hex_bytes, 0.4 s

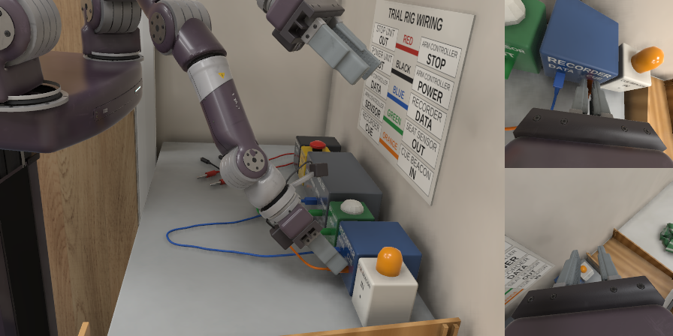R 137 96 572, 70 57 -43, -52 0 -85, 34. L 166 435 663, 72 67 -15, 5 -27 -96, 11. Base. Camera 483, 2 38 92, 100 -6 0

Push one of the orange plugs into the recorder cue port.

7FF8027FA800800800A397F28008017FA7FD7FDA45800800800
